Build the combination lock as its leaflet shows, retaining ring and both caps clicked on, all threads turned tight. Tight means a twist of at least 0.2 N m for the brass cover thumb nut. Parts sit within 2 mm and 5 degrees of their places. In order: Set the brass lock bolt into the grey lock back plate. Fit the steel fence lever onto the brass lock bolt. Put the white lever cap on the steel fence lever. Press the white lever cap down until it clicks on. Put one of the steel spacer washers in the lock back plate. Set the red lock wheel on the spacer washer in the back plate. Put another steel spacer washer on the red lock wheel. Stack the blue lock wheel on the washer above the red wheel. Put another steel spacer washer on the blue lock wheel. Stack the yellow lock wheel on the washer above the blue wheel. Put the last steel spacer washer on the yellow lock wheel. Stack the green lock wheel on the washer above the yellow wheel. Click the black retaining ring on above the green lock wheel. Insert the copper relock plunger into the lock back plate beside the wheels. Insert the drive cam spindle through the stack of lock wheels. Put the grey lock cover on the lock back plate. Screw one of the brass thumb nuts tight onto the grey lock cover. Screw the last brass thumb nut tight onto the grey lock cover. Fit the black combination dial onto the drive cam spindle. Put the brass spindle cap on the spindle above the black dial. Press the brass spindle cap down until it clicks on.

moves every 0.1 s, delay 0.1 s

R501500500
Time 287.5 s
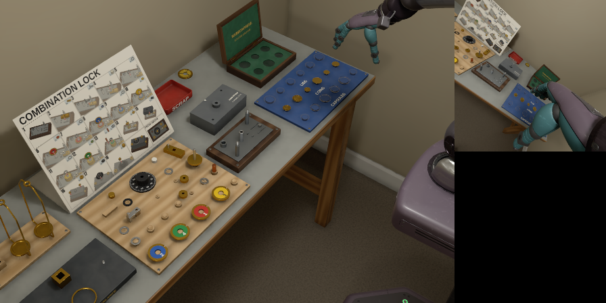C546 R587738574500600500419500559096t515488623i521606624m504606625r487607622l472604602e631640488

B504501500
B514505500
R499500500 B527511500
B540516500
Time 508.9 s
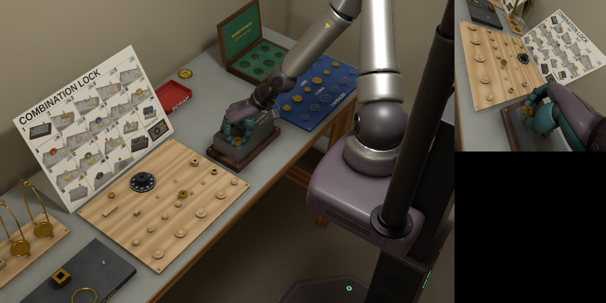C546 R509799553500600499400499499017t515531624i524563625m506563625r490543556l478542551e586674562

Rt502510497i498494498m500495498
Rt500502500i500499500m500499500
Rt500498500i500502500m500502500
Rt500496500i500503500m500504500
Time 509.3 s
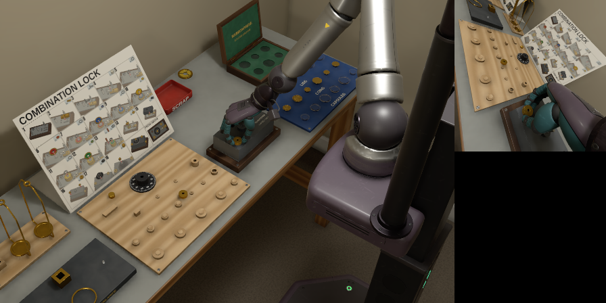C546 R509799553500600500400500499019t515530624i524564625m506564626r490543556l478542551e586674562

Ri500503500
hold
Rm500501500r500499502l500499501
Rr500499504l501498503
R500500499500494500500t500499500l501498505
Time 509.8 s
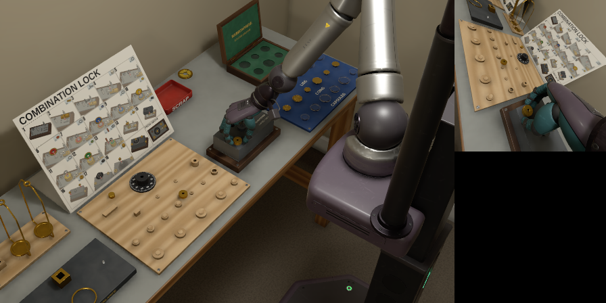C546 R509799553500600500400500499026t515527624i524567625m506568626r490542556l478541551e586674562

R500500498500480499500r500499506l500500504
R500500499500465499500i499500500l500500502
R501499501500450500500r500499505l500500502e560582534
R501498503500441501500r500500502
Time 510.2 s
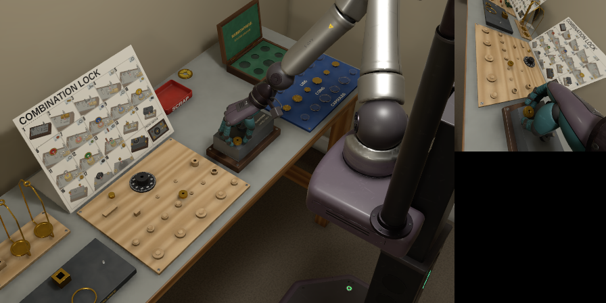C546 R509799552501600500402501480027t515526624i524568625m506568626r490541563l478540556e594682567

R501498503500436501500r500500502l500500502
R500498501500434501500
R500499500499434501500
R500499499499434500500l501500501
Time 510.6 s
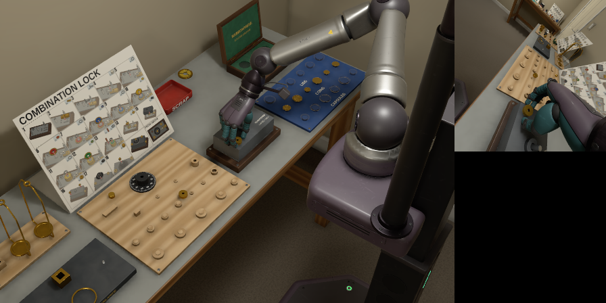C546 R509799553500600501438501422027t515526624i523568625m506568626r490540566l478540558e602708576

R500499498499433500500
R500499498500433499500
R499499498500433499500
R499499498500433499500
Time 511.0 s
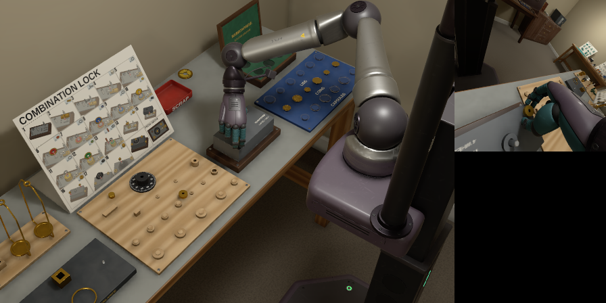C546 R509799553499600500509500400027t515526624i523568625m506568626r490540566l479540559e586716579

R499499498500433499500e444499492
R499499498501433499500
R499499498501434499500
R500499498501434499500e458475484
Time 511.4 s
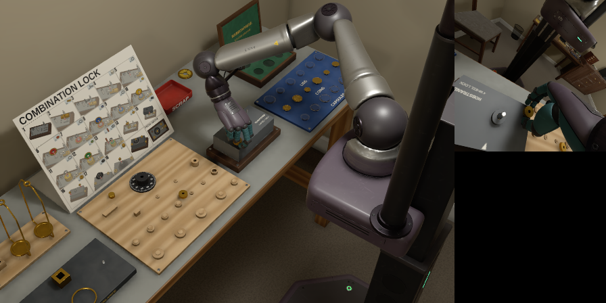C546 R509799553499600499576500435027t515526624i523568625m506568626r490540566l479540559e568716576

R500499498501433499500
R500499498501433500500
R500499498501433500500
R501499499501434500500
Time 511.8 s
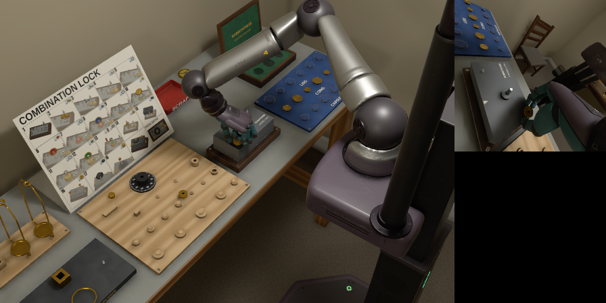C546 R509799553499600500600501506027t515526624i523568625m506568626r490540566l479540559e556709572

R501499499501434500500e501479494
R501499499501434499500
R501499499500434499500
R501499499500434500500e525476500
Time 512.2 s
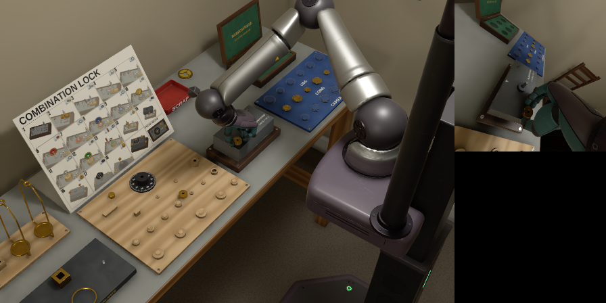C546 R509799553500600500568500574027t515526624i523568625m506568626r490540566l479540559e556701569

R502499499500434500500
R502499499500434501500
R502499498500434500500e548475500
R502499498500434501500
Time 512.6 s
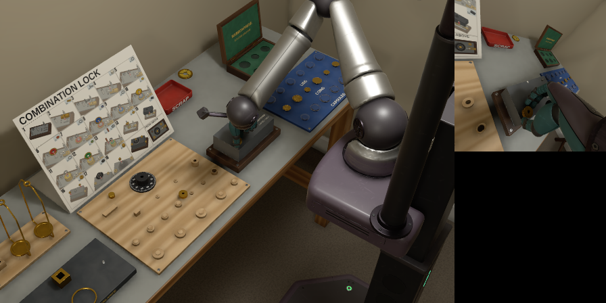C546 R509799553500600500498500600027t515526624i523568625m506568626r490540566l479540559e565692569

R502499499500434501500e558478496
R503499499500437501500
R503499500500443501500
R503499500500454501500e531485491
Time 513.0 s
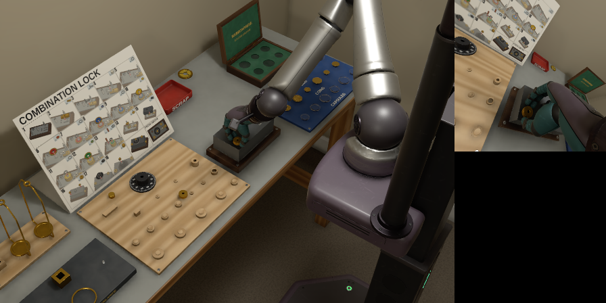C546 R509799553501600500430500571027t515526624i523568625m506568626r490540566l479540559e582684568

R502499500500471501500
hold
hold
hold
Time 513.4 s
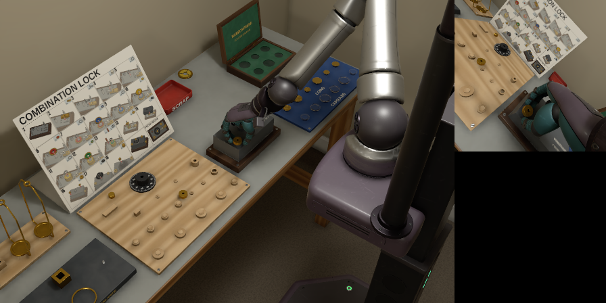C546 R509799552500600500407500537027t515526624i523568625m506568626r490540566l479540559e590680566

hold
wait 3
R500500499
hold
hold
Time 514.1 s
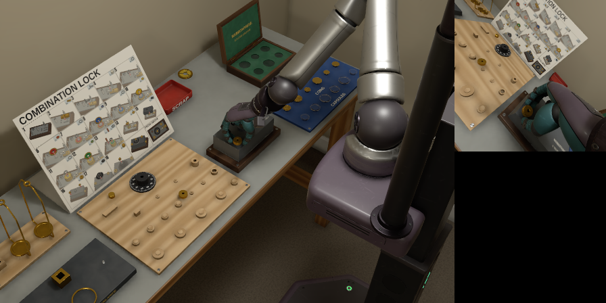C546 R509799553500600500407500536027t515526624i523568625m506568626r490540566l479540559e590680566

hold
Rt500505500i500495500m500494500
hold
Ri500495500m500494500
Rt500501500i500499500m500498499
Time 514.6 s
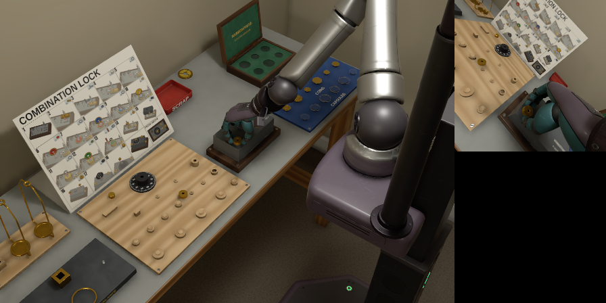C546 R509799553500600500407500536020t515529625i524564626m506563626r490540566l479540559e590681566

Rt501508498i500496499m500496498r500500498l500500499
Rt501515495i499493497m500493496r500500497l500500497
R501499499500505500500t502517495i499492497m500491496r500500497
R500499499500519500500i499491497m500491496r500500497l501500498e493507505
R500499499500535500500r500500497l501501498
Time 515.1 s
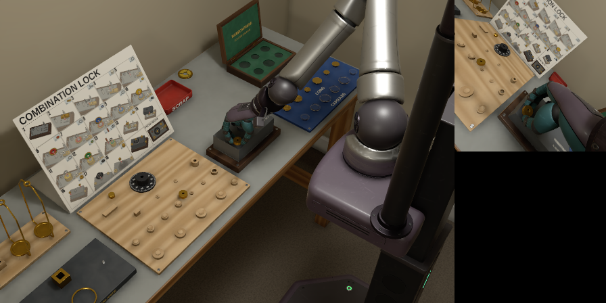C546 R509799553500600500408500539018t515531624i524563625m506563625r490540563l479540557e590681566

R500499499500550500500t502516495r500500497l501501498e468519510
R500499499500559500500i498492498m499491497r500500497l500500498
R500499499500564499500r500500497l500500498e445524507
R500499499501566499500
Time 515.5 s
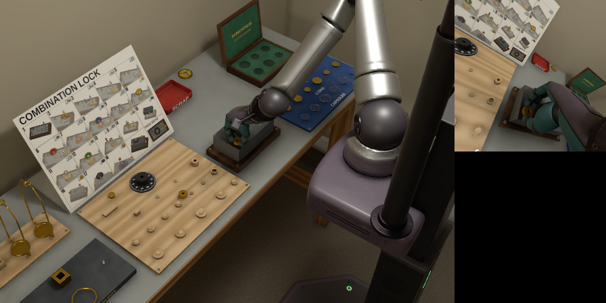C546 R509799553499600499443500582017t514530624i524562625m506562625r490540560l479540554e582686569

R500499499501567499500t503517495r500501498l500501498e445528502
R501499499501567499500
R501499499500567499500
R501499499500567499500t504518495i499493498m500492497r499501499l500501499e469528500
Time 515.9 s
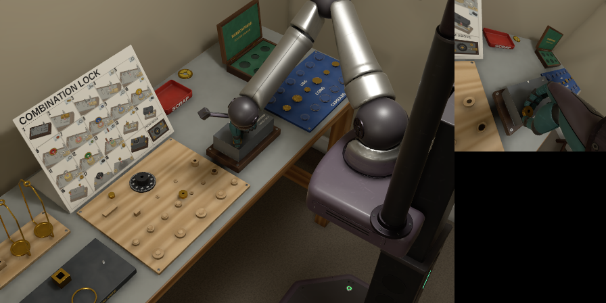C546 R509799553499600500515501599017t514530624i524562625m506562625r490541557l478541552e564695570

R500499499500567499500
R500499499500567499500
R500499500500567499500r500501499e487513499
R500499500500567500500
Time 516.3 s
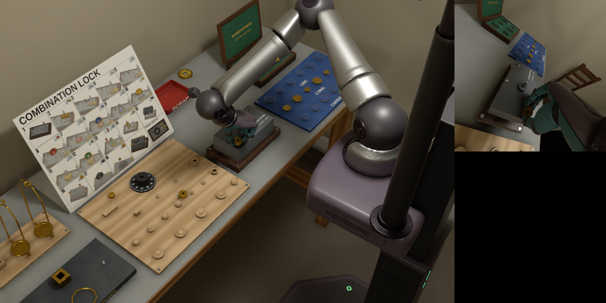C546 R509799553499600500580500560017t515530624i524562625m506562626r490542557l478542551e556703570

R500499500500567500500
R500499500500567500500
R501499501499567500500
R501499501499567500500
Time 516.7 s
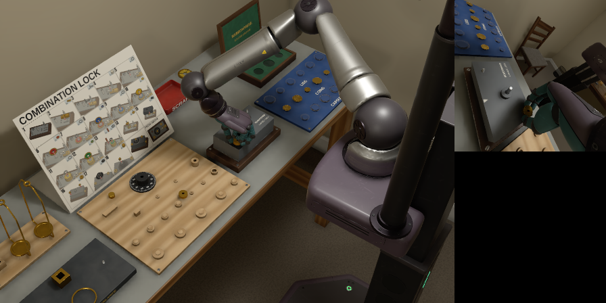C546 R508799552500600501599500488017t516530624i524563626m506562626r490542556l478542551e555707571

R501499501499566500500e535511513
R501499501500566500500e544513514
R501499501500567500500
R501499500500567501500
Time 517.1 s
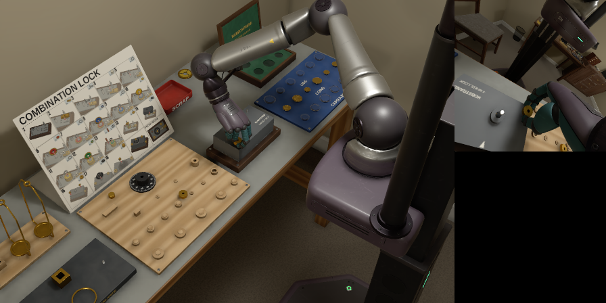C546 R508799553500600501564500423017t515530624i524563626m506562626r490542556l478542551e565710575

R502499500500567501500
R502499500499567501500
R502499500499567501500
R502499500499567501500
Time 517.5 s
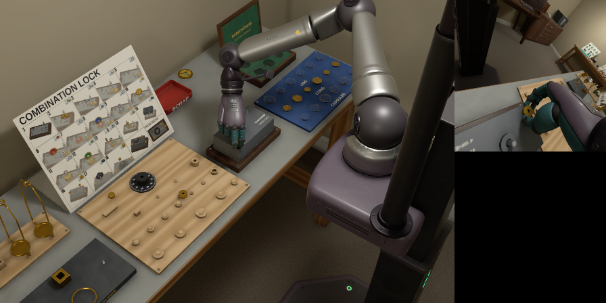C546 R509799553500600501492501400017t515530624i524563626m506562626r490542556l478542551e584710578

R502499500500567501500e549475488
R502499500500567501500
R501500499500567501500e518453481
R501500498500564501500
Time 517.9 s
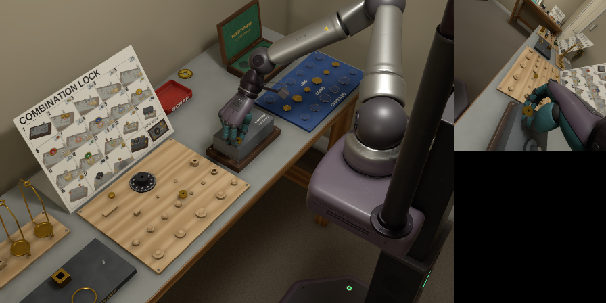C546 R509799553501600500425501434017t515530624i524563626m506562626r490542556l478542551e600702575

R501500497500558501500
R501499498500547501500
R501498499501530501500
hold
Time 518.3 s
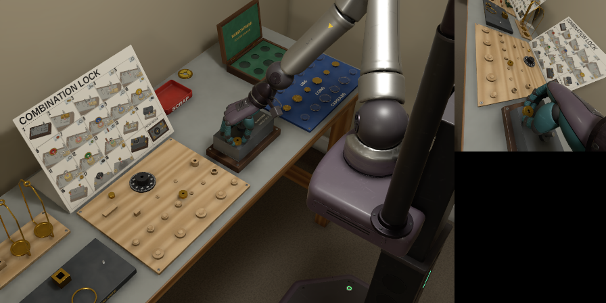C546 R509799553501600499400501491017t515530624i524562625m506562626r490542556l478542551e591680566

hold
R501499500
hold
Rt502515495m500493497r500501500
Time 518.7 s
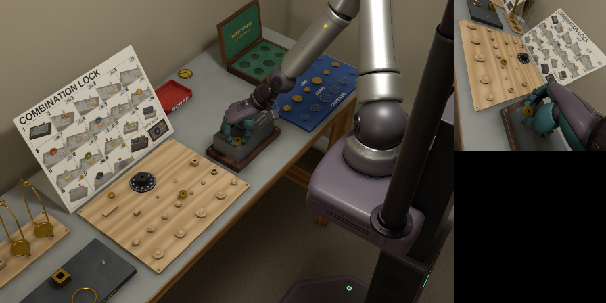C546 R509799553500600500400500499017t515530624i524562625m506562626r490542556l478542551e585674562

Rt501506498i499497499m500497499
Rt500499500i500501500m500501500r500499500
Rt500497500i500503500m500503500r500499500
Rt500496500i500505500m500505500
hold
Rr500499502l500499502
Rr500499504
